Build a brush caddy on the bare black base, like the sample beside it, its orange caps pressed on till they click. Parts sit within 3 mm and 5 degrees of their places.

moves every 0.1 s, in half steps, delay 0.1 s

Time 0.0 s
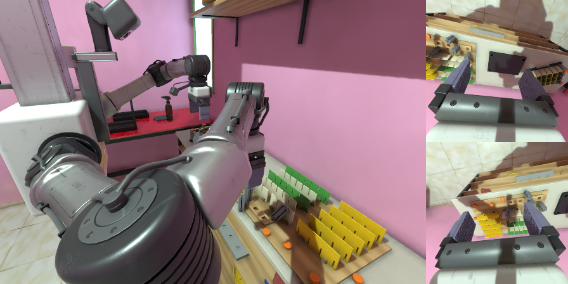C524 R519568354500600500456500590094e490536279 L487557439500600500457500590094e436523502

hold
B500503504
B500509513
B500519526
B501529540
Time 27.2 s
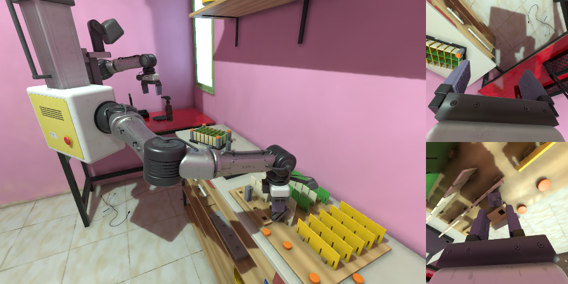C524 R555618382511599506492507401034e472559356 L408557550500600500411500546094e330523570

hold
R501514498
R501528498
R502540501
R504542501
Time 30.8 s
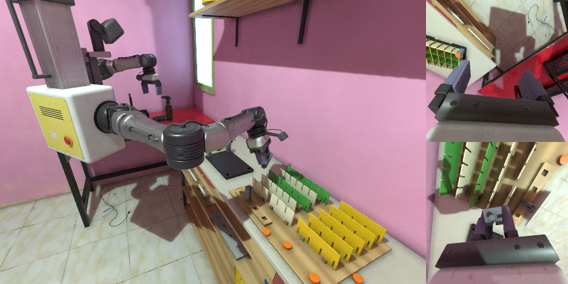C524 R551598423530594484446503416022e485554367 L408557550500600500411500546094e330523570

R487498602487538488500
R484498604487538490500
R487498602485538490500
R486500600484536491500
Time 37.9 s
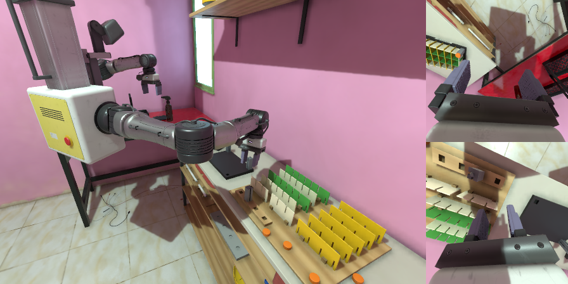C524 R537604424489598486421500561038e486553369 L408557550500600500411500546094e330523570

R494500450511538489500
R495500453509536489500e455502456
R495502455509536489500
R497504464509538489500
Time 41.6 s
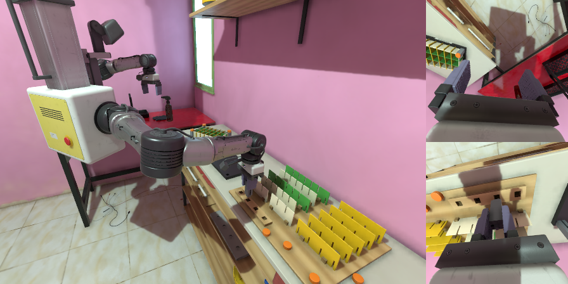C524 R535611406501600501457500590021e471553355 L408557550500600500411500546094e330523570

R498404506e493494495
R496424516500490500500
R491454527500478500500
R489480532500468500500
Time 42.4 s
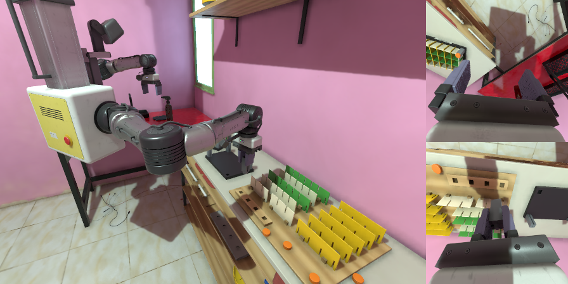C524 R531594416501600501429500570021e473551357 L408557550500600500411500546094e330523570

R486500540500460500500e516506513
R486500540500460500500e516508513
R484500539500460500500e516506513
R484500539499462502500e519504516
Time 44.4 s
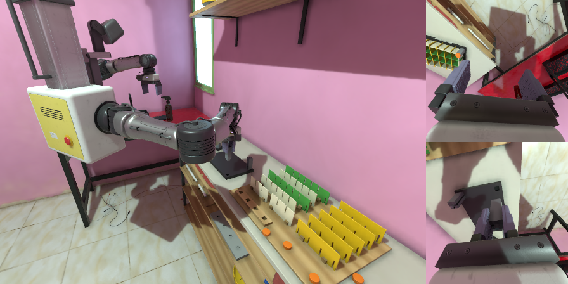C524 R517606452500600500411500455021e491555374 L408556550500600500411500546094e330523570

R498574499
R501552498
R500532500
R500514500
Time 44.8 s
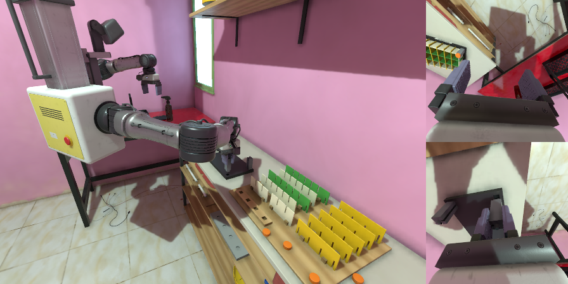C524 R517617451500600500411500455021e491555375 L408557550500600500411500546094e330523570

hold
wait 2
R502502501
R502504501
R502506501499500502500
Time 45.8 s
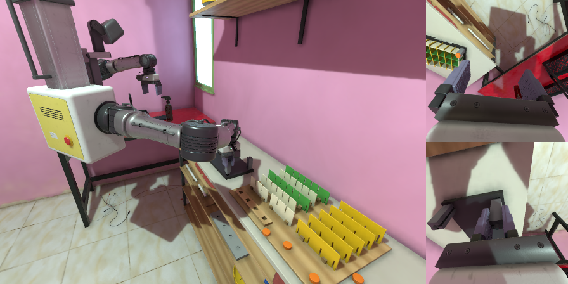C524 R517620451499600500411499455021e492555376 L408557550500600500411500546094e330523570

R500510500
R500510500
R500510500
R500510500
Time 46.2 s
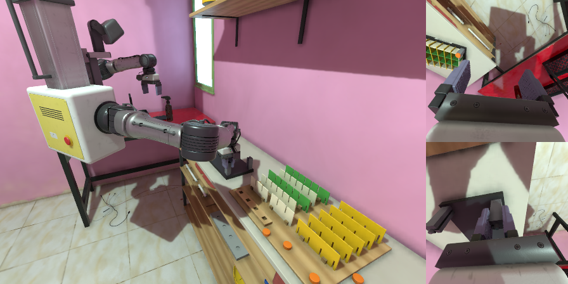C524 R517623451499600500411499455021e492555377 L408557550500600500411500546094e330523570

R500510500
R500508500
hold
hold
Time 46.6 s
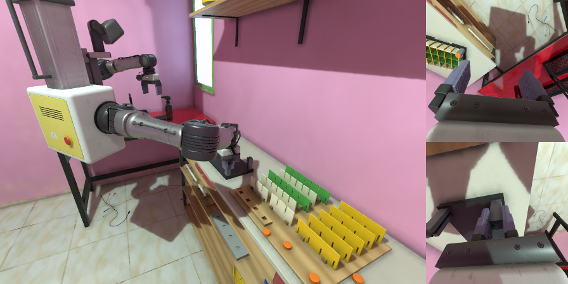C524 R517624452499600500411499455021e493555377 L408557550500600500411500546094e330523570

R500500500
hold
hold
hold
R500500500500500500513
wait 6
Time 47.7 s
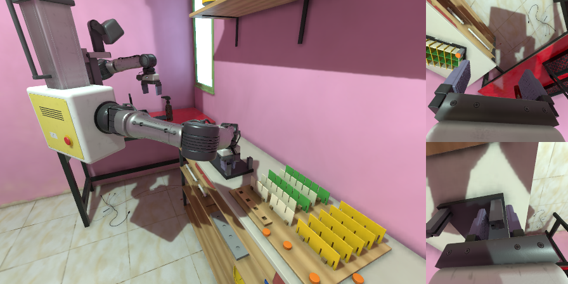C524 R517624451499600500411499455034e493555377 L408557550500600500411500546094e330523570

hold
R500482500
R500460500
R501432498
R507418494500500500492
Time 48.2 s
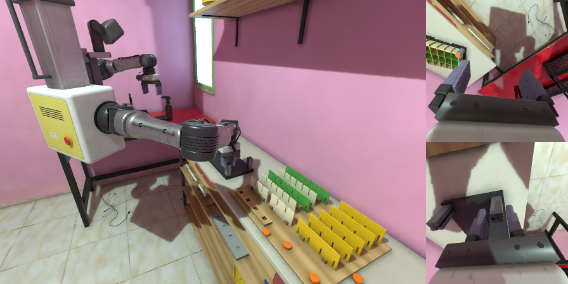C524 R517619451499600500411499455034e492555376 L408557550500600500411500546094e330523570

R530428473
R559450450
R580476431500502500500e484500481
R589492424e487504484
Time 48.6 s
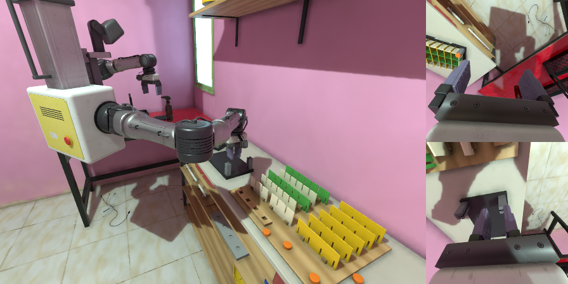C524 R527605443499600501411499455026e488554371 L408557550500600500411500546094e330523570

R592500423499502497500
R590502422
R592500423499502497500
R592502421
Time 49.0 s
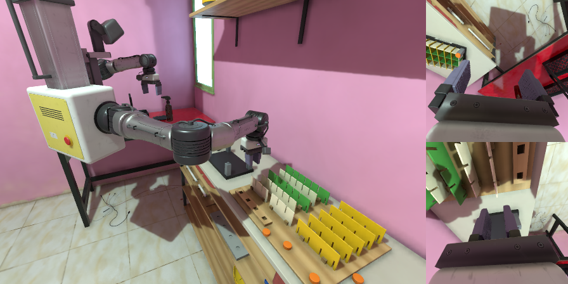C524 R546605427500600500410500456026e487554370 L408557550500600500411500546094e330523570

R589504424
R582512430500502500500
R561532449
R536552469
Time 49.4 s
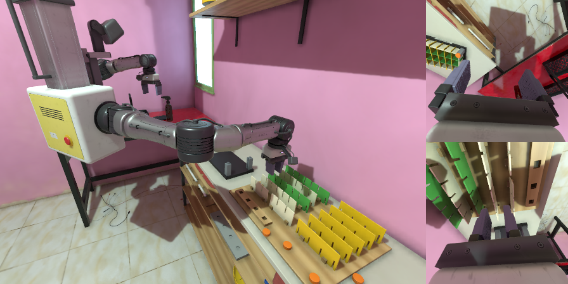C524 R562608413499600501410500457026e491554374 L408557550500600500411500546094e330523570

R513550488499500497500
R503536497
hold
R503506499
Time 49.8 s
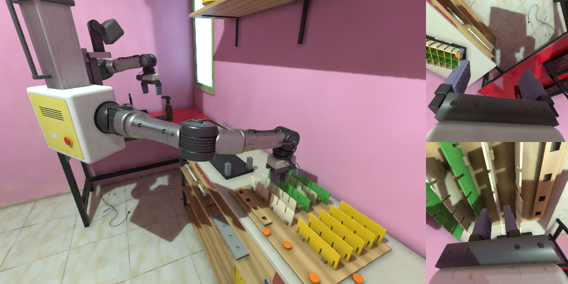C524 R564616412500600501410500457026e492555376 L408557550500600500411500546094e330523570

hold
hold
R497514501e501510498
R497530501
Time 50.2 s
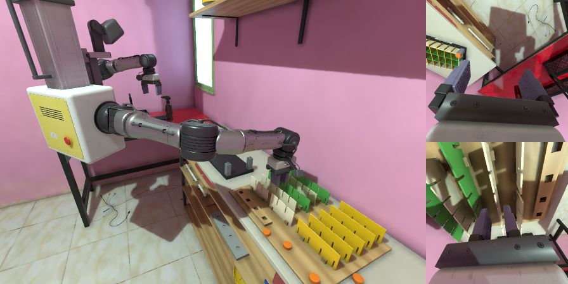C524 R564617411500600500409500457026e492555376 L408556550500600500411500546094e330523570

R497540501498500499500
R498544499
R500536500
R500524500
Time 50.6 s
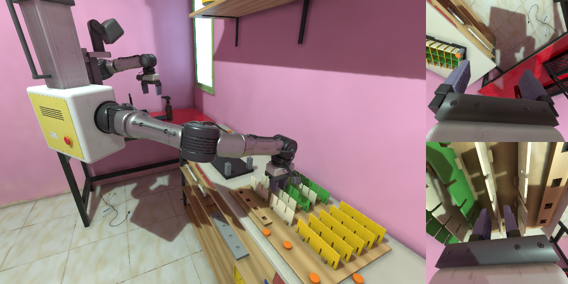C524 R564624411500600499409500458026e492556377 L408557550500600500411500546094e330523570

R500510500
R501504498
hold
R500500500500500500474
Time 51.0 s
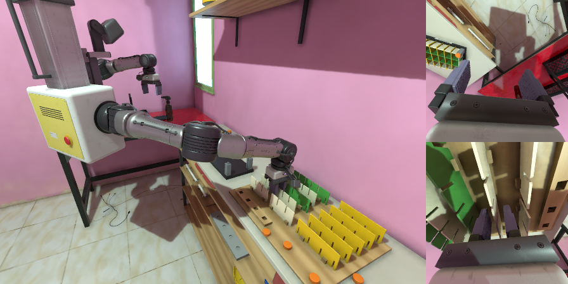C524 R564626411501600500409500458026e493557377 L408557550500600500411500546094e330523570

hold
hold
hold
hold
hold
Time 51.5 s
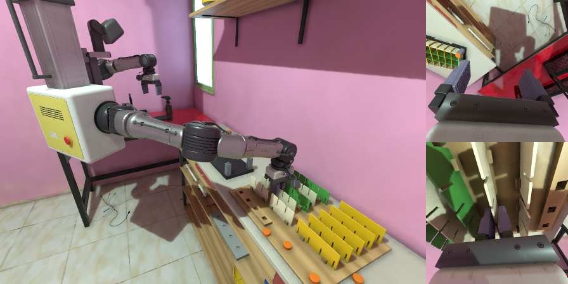C524 R564626411501600500409500457003e493557377 L408557550500600500411500546094e330523570

hold
hold
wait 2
R500482500
R500460500
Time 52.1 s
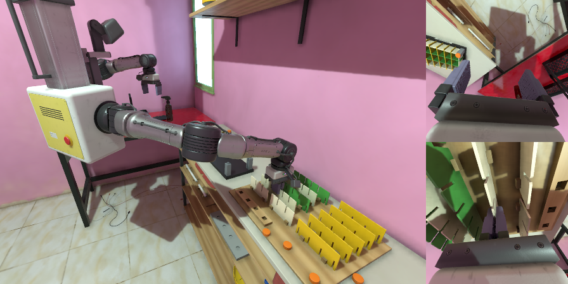C524 R564625411501600500409500457002e493557377 L408557550500600500411500546094e330523570

R500432500
R500414500
R499402502
R494402509
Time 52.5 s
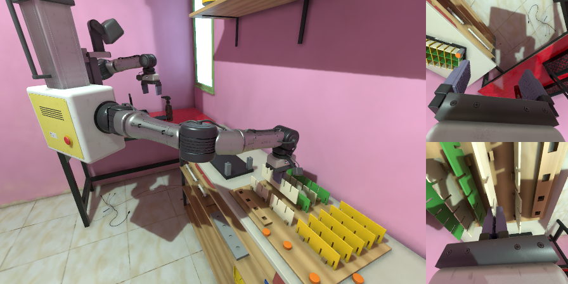C524 R564609411501600500409501458002e491555375 L408557550500600500411500546094e330523570

R472422532
R448450559
R428478577499498502500e493500491
R421494584e496508494
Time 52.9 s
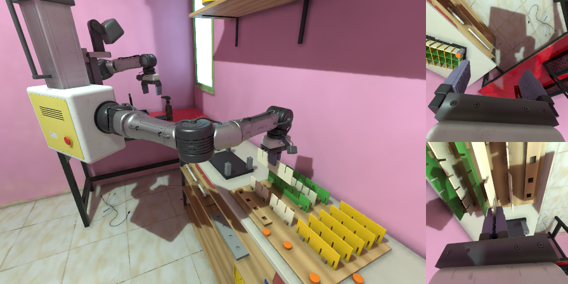C524 R555597421501600499410500457002e489553372 L408557550500600500411500546094e330523570

R419502588
R420502591502498501500
R418504590
R418502590
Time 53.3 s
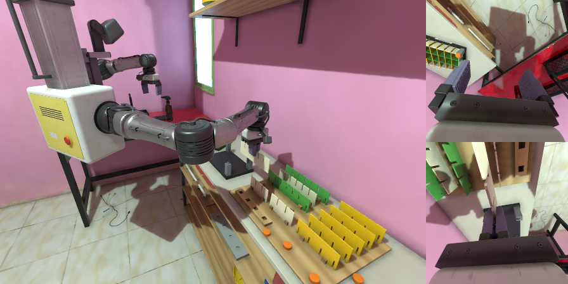C524 R538597439501600499410501456002e490554373 L408556550500600500411500546094e330523570

R418502590
R418502592501498503500
R418502590
R418502590
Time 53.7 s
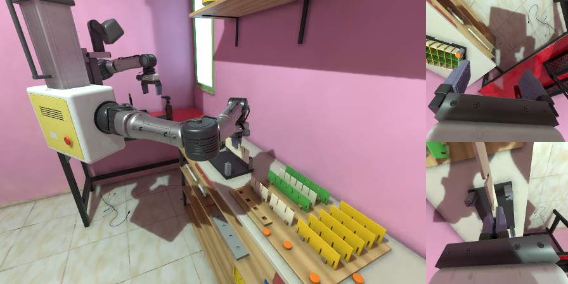C524 R524597455501600500410500456002e493554378 L408557550500600500411500546094e330523570

R420504586
R424508581500498500500
R442526563
R465544540
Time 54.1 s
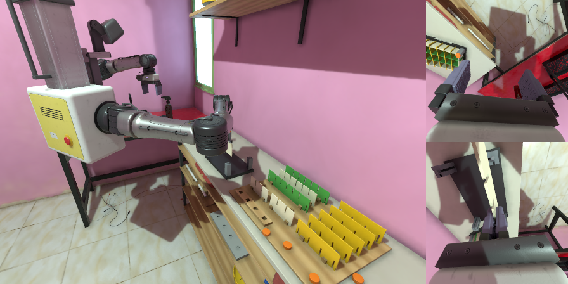C524 R507599473501600500411501455002e501557392 L408556550500600500411500546094e330523570

R482544517
R494530504
R500516500
hold
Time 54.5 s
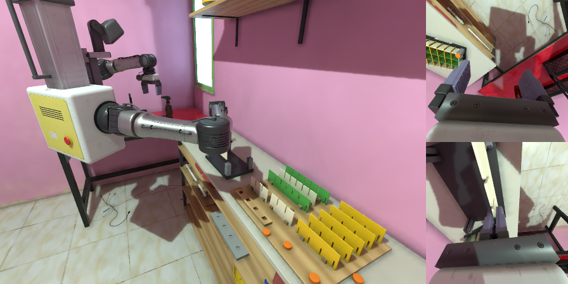C524 R505606475500600500411500455002e502558394 L408557550500600500411500546094e330523570

hold
hold
R503502499499500502500
R505504498
R505508498
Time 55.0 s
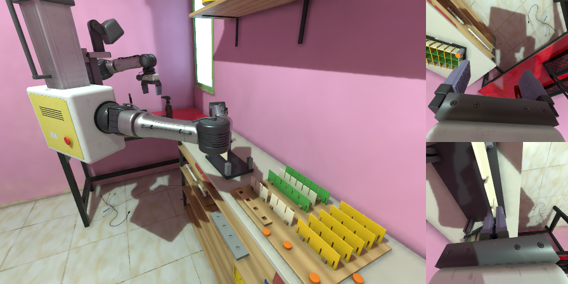C524 R505607475500600499411499455002e502558394 L408557550500600500411500546094e330523570

R503508499
R500510500
R500512500
R500512500
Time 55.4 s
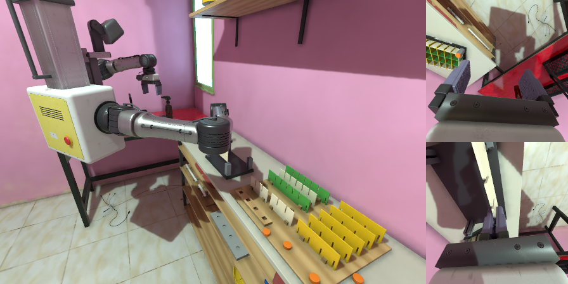C524 R506608475500600499411499455002e502558394 L408557550500600500411500546094e330523570

R500512500
R500510500
R500512500
R500510500
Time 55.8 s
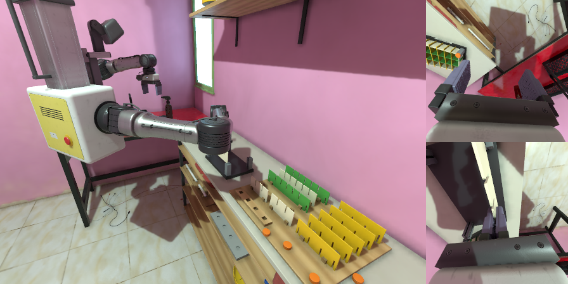C524 R506611475500600499411499455002e502559394 L408557550500600500411500546094e330523570

R500512500
R500510500
R500512500
R500512500
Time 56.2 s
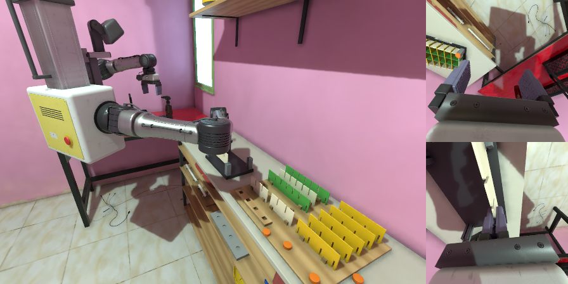C524 R506613475500600499411499455002e502559394 L408557550500600500411500546094e330523570

R500512500
R500510500
R500510500
R500510500
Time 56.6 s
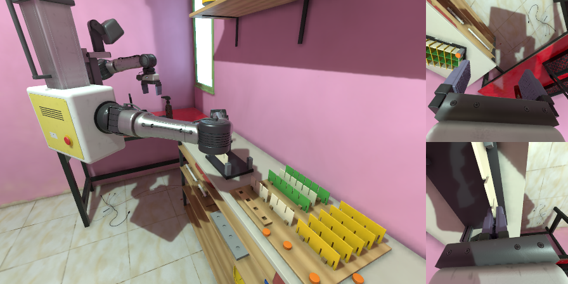C524 R506615475500600499411499455002e502559394 L408557550500600500411500546094e330523570

R500512500
R500512500
R500512500
R500510500
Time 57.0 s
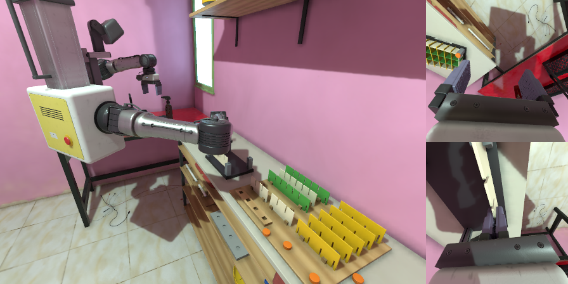C524 R506618475500600499411499455002e502560395 L408557550500600500411500546094e330523570

R500510500
R500512500
R500512500
R500510500
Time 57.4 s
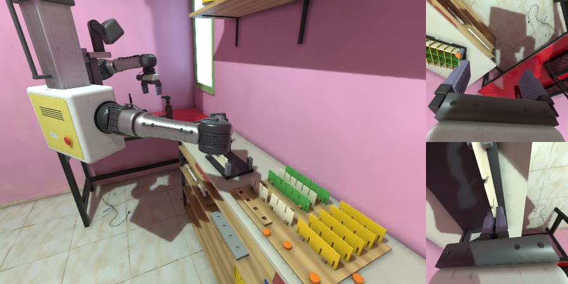C524 R506620475500600499411499455002e503560395 L408557550500600500411500546094e330523570

R500510500
R500512500
R500512500
R500512500
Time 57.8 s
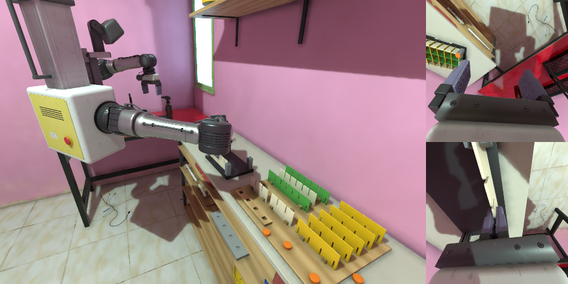C524 R506622475500600499411499455002e503560395 L408557550500600500411500546094e330523570

R500510500
R500508500
hold
hold
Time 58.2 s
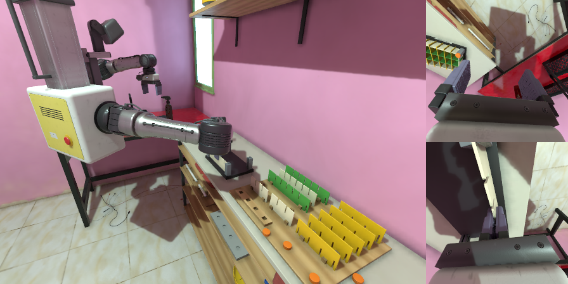C524 R506625475500600499411499455002e503561396 L408557550500600500411500546094e330523570

hold
R500502500500500500512
hold
hold
hold
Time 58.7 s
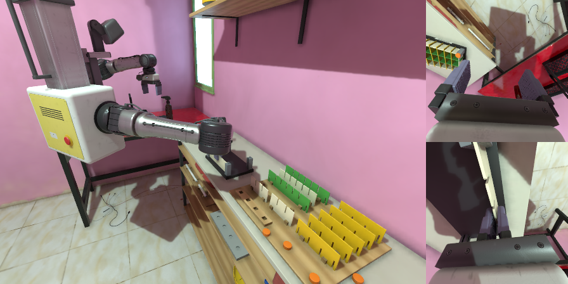C524 R506625475500600499411499455012e503561396 L408557550500600500411500546094e330523570

hold
hold
R500480500
R500458500
R500432500
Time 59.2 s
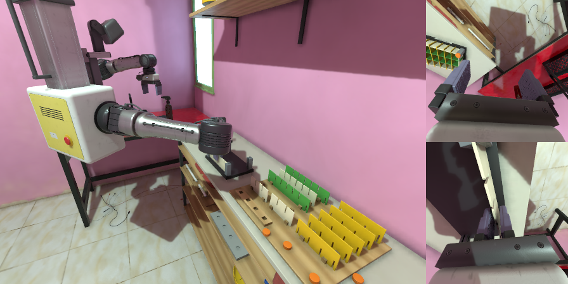C524 R505624475500600499411499455014e503561396 L408557550500600500411500546094e330523570

R505418493500500500512
R523426470
R542448444e476484447
R558474420e467486433
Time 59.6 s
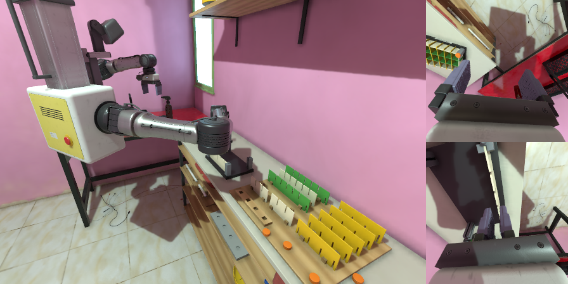C524 R508608471500600499411500455014e500557389 L408556550500600500411500546094e330523570

R566490406500502500500e461488430
R569500403
R569502405500502500500
R569502405500502500500
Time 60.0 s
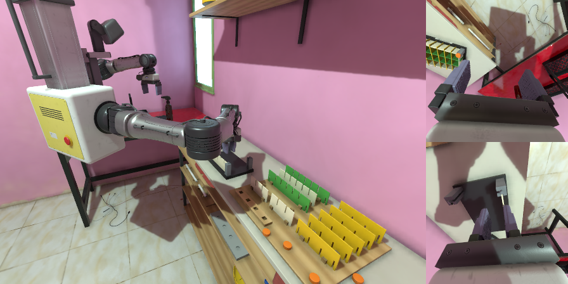C524 R522606453500600500410500455026e492554376 L408556550500600500411500546094e330523570

R569500405
R569500405e471498465
R569500405500502500500
R567504408
